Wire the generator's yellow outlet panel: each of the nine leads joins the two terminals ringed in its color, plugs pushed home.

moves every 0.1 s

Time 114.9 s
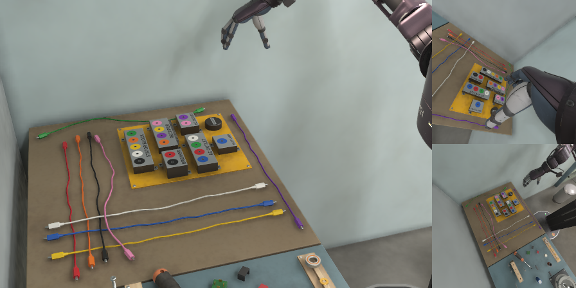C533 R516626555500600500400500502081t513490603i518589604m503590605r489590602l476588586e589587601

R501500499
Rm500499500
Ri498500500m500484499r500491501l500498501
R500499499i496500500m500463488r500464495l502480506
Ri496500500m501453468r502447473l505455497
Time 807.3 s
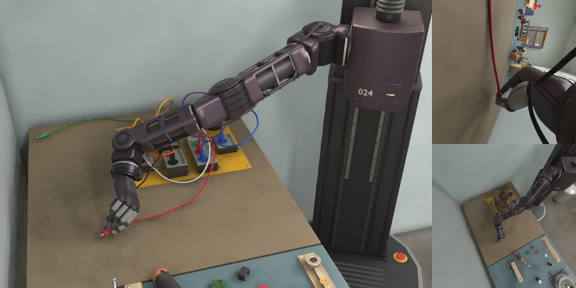C533 R438701476443561445567495426002t513529604i514548605m505538553r492535547l482535543e506650533

R502500501
R502503501
R501506501
R501507501
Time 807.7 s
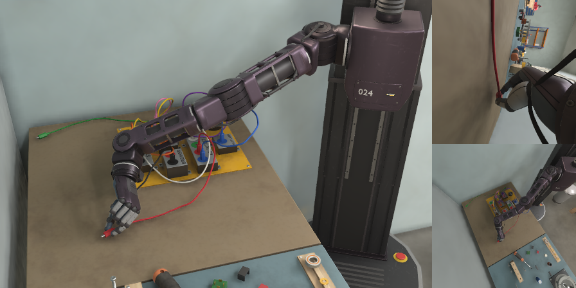C533 R438701476443561445567495426002t513529604i514548605m505538553r491536547l482535543e506652533

R501505501
hold
hold
hold
Rt500506498i500494498
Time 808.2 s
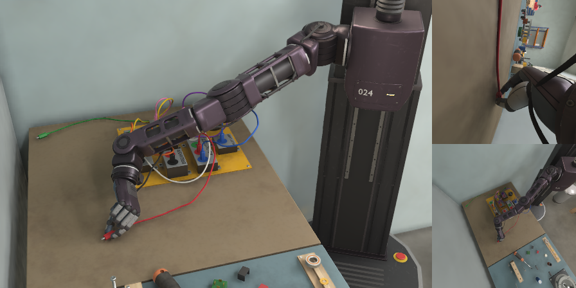C533 R438703476443561445567495426002t513529604i514548605m505538553r491536547l482535543e505653534

Rt501500500i500499500
Rt500498500i500502500
Rt500496500i500504500
hold
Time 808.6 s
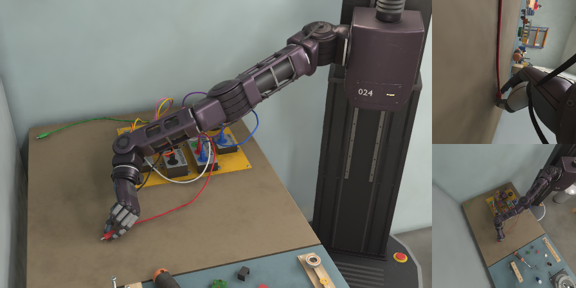C533 R438703476443561445567495426006t513526604i514551605m505538553r491536547l482535543e505653534

Rt500499500i500503500m500500501r500500501l500500501
Ri499502500m500498503r500499503l500499503
Rm500499506r501497504
Ri499501500m500500504r500499505l501498504
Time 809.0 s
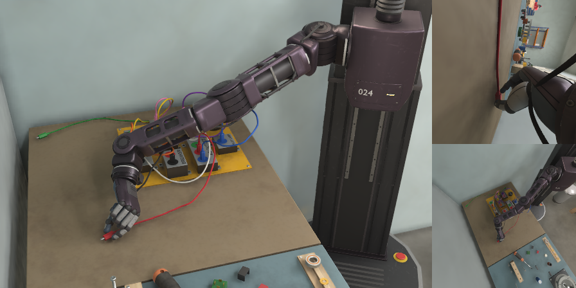C533 R438703476443561445567495426008t512524604i513554606m505536555r491535549l481534545e505653534

Rt500499500m500500503l500500503
Rm500500502r500499503
Rr500500502l500500501
R502498501m500500502r500500502l500500501
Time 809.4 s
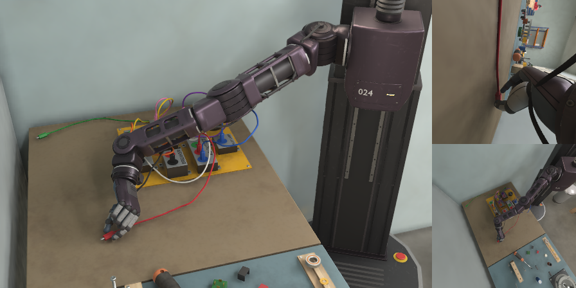C533 R438703476443561445567495426009t512524604i513555606m505536559r492533554l482534548e505653534

R502497501m500500502l501499502
R502493500m500500502r500500501
R501488500r500500501
R501482501m500501501
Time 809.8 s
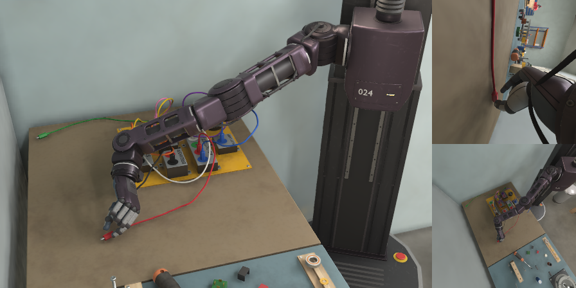C533 R438701476443561445567495426009t512524604i513555606m505536561r492534555l482533550e506651533

R501477501
R502478501
R502484500
R502490501
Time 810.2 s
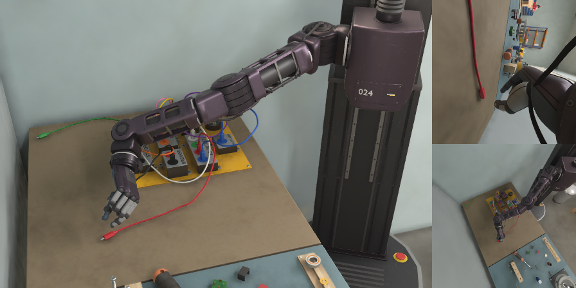C533 R438694476443561445567495426009t512524604i513555606m505537562r492534556l482533550e507646530

R501495501
hold
hold
hold
R501504501t500497500i500503500
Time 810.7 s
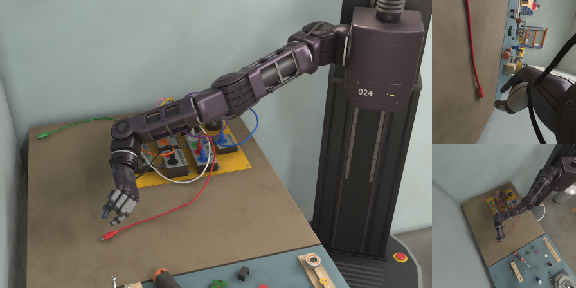C533 R438693476443561445567495426009t512524604i513555606m505537562r492534556l482533550e508645529

R501510502
R500518503500499500500
R500523504
R500522503
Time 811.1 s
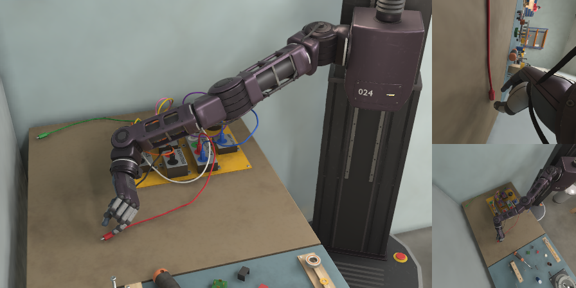C533 R438701477444561444567495426014t512521604i513557606m505537562r492534556l482533550e506650533

R501516502
R502509501
R501505501
R501502501
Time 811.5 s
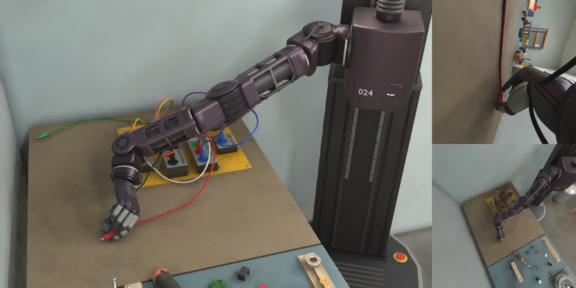C533 R438704477444561444567495426013t511521604i513557606m505537562r492534556l482533550e505654536

hold
Rt502500501
Rt503499501
hold
Rt502505500i500494500
R502499500
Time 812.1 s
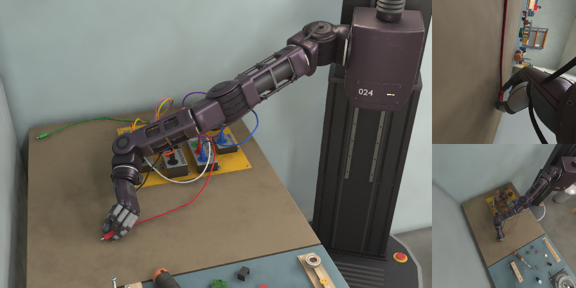C533 R438705477444561445567495426012t511523604i513557606m505537562r492534556l482533550e504655536

R502498500t502505500i500494500
Rt502505500i501493500
Rt502505500i501494500
Rt501501499i500496499
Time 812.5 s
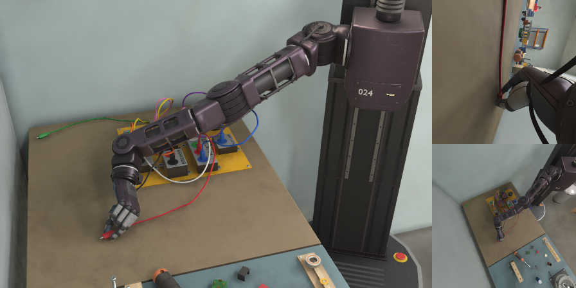C533 R438704477444561444567495426004t512527605i513550606m505537562r492534556l482533550e505654536

Rt502512496i502488495m500500499r500500499l500500499
Rt503522491i504479490m500500497r500500497l500500498
Rt502518493i503484493
Rt502514496i502489496m500500497l501500498
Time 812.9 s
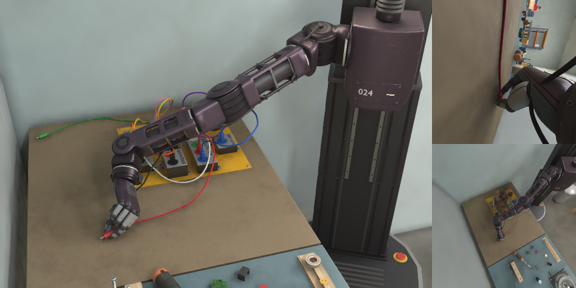C533 R438704477444561444567495426002t512528604i513547605m505537560r492534553l482533548e505654536

Rm500500497r500500498l501501498
Rr500500498
Rm500500497r500500498l500500498
hold
Rm500500498r500500498l500500498
Rm500500498r500500498
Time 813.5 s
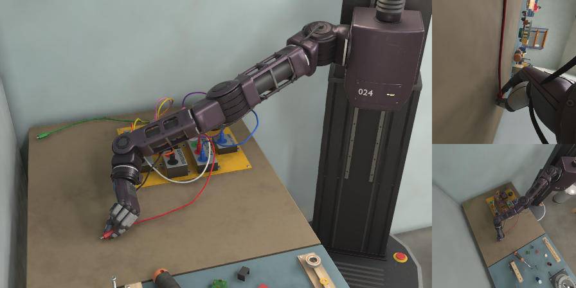C533 R438704477444561444567495426002t512528604i514548605m505537555r492533550l482534545e505654536

R501495500
R501492500t502512496i502489496m500501498r500501498l500501499
R501489500
R502489501t501512496i501490496l500501499e499490496
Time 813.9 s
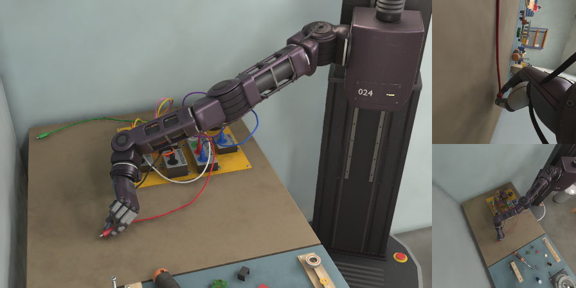C533 R438702477444561444567495426003t513528604i514548605m506538553r492534548l482534544e505653535

R502492501r500501499
Ri502488496
hold
hold
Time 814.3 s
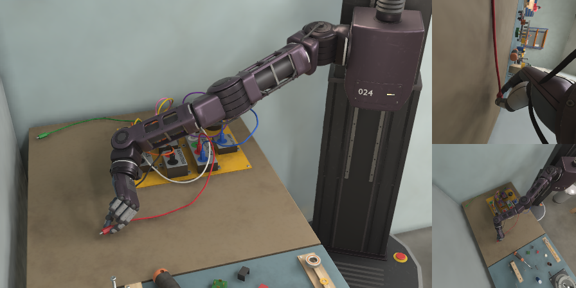C533 R438701477444561444567495426003t513528604i514548606m506538553r492535547l482535543e505650534

R501495501
R501489501
R502478501
R502468500
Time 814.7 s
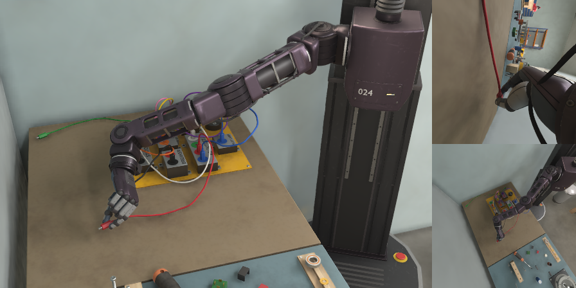C533 R438695477444561444568495426003t513528604i515548606m506538553r492535547l482535543e506648532

R502459500
R501455501500500499500
R502453503501501498500
R503456506503503496500e505468494
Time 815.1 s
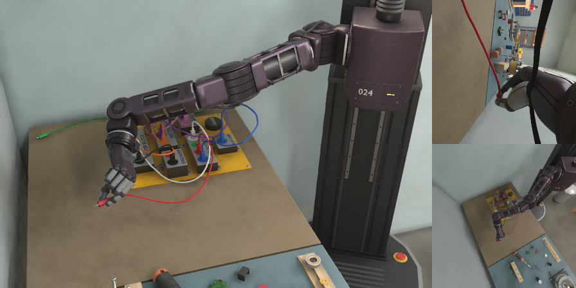C533 R438679478445563445567494426003t513528604i515548606m506538553r492535547l482535543e508637528

R505461509506505493500e505463497
R506467513509507490500e506463500
R509474518510508488500e506464501
R510482521511509487500t501515495i501485494r499501500e506470502
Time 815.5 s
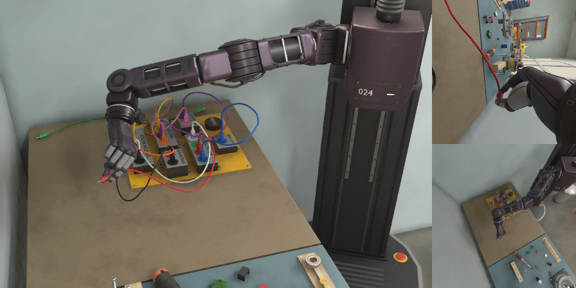C533 R440668483449575458559495419003t513528604i515548606m506538553r492535547l482535543e511623527

R511488523511510486500t501512496i501488495e504473504
R511491524511510485500t501515495i502485494e503478505
R511492524510509485500t501517494i503483493e501480508
R511493525509509485500t501515495i502485494e499482509
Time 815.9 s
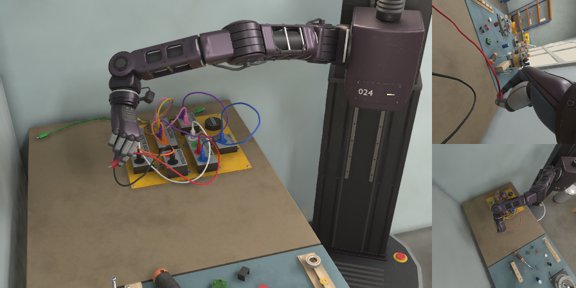C533 R444665492460588474548496413002t513528604i513548605m506538553r491536547l482535543e513613528

R511493526509510485500t501512496i502488496e498483510
R511493526508510484500e497484512
R511493525508510484500e495485514
R510494525507510484500e493485517
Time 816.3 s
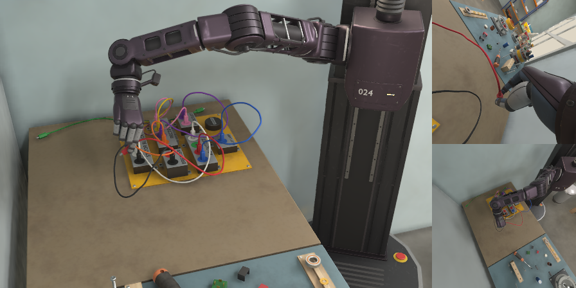C533 R449663503479597489534497406003t513528604i513548606m506538553r491536547l482535543e512607532

R510494526507510483500e491486520
R510494526506510483500e490486523
R510494525505509483500e490488525
R510494525505509483500e489489527
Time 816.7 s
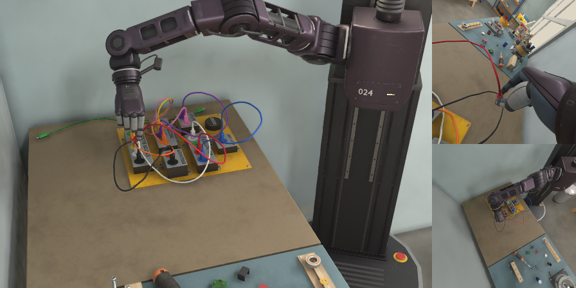C533 R453661513500600498521498402003t513528604i513548606m506538553r491536547l482535543e509601541

R510494525504510483500e488489530
R510494526504510483500e488490533
R510494527503510482500e488493535
R510496527502510482500t499512496e488495536
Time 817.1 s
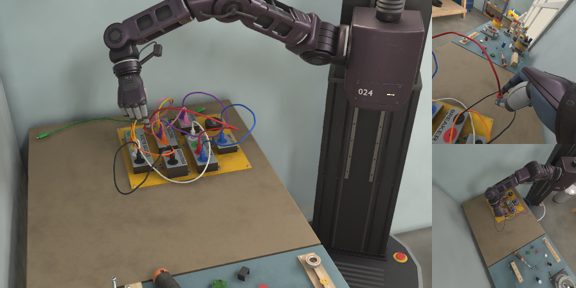C533 R457659523524597501507499400003t513528604i513548606m506538553r491536547l482535543e505596553

R510500526501510483500e488498535
R510507525501510484500e488502533
R509517524500509484500e487510529
R509526522500508485500e486516523
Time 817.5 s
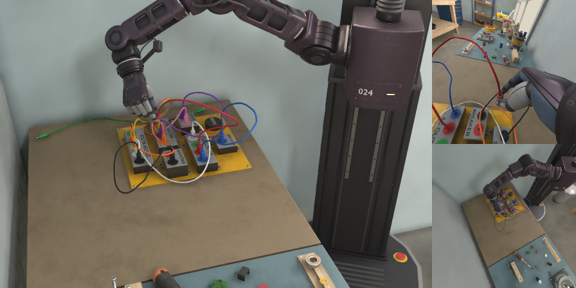C533 R461663533544590497494500400002t511528604i513548606m506538553r491536547l482535543e501596566

R509533522499508486500
R509537522499508486500
R508535520499508488500
R507531518499506489500e488524519
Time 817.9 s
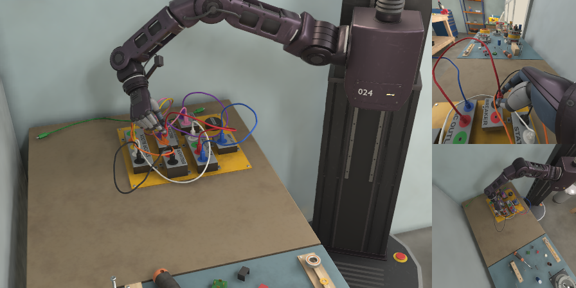C533 R464676540559580491484500401002t511528604i513548606m506538553r491536547l482535543e495604572

R506522513499505492500e490519520
R504514508499503495500e493514516
hold
hold
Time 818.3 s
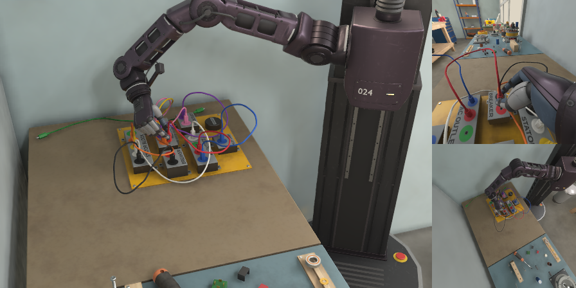C533 R466681543563576488480500402002t511528604i513548606m506538553r491536547l482535543e493609577

R501500500
hold
hold
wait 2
R502499499
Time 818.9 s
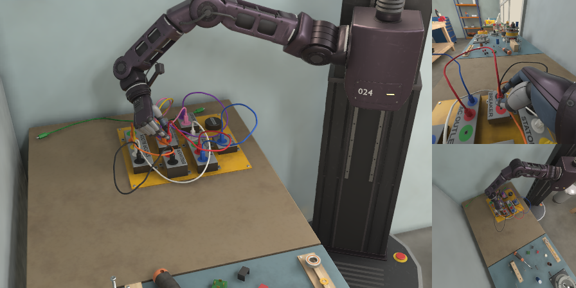C533 R466682543563576488480501402002t511528604i513548606m506538553r491536547l482535543e493609577

hold
hold
hold
R502501500500500501500
R504503501500500503500t501510497i502490496
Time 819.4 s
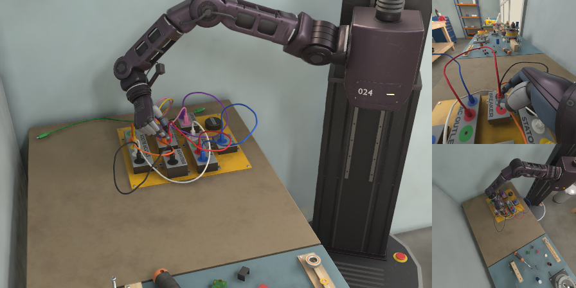C533 R466682543563577488480500402002t511528604i513548606m506538553r491536547l482535543e493609577

R505507501t501508498i502491497
R504510501m500499501
R502510500t501507498i501492497r500500501l500500501
R501508500i500493498m500499502
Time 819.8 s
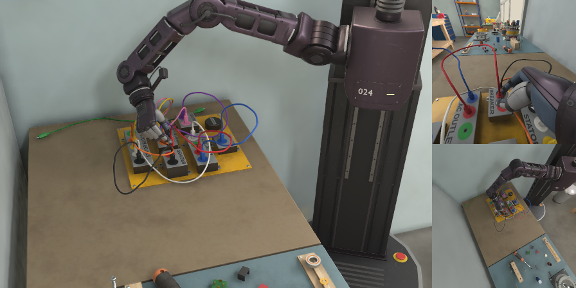C533 R467686543561578488480500402003t512527605i514548606m506537554r491536548l482535544e493610577

R501504500
Rr500500501l501499501
R501499500500500501500t501507498i501493498m500500501
hold
